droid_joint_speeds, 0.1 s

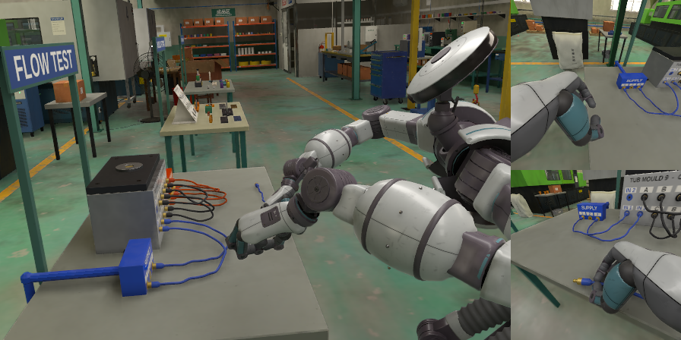R joints 119 68 -102 118 -81 30 -156, 638 -153 4, -25 50 -83, 89 45 0, 0, tips 25 46 134, 28 65 136, 9 54 84. L joints 149 100 -103 132 -104 56 -107, 599 400 207, 23 -52 -83, -91 -41 1, 9, tips 24 -38 133, 26 -79 135, 9 -54 93. Torso joints 312. Base. Camera 387 1325 667, 21 -94 -28, -98 -20 -5

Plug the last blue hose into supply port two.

[0.09, 0.04, 0.10, 0.06, 0.05, 0.15, 0.07, 1.00, 0.000, 0.000, 0.000, 0.000, 0.000, 0.000, 0.000, 0.000, -0.012, 0.00, 0.00, 0.00, 0.00, 0.00, 0.00, 0.00, 0.92, 0.000, 0.000, 0.000, 0.000, 0.000, 0.000, 0.000, 0.000, 0.000, 0.000, 0.000, 0.000, 0.00]
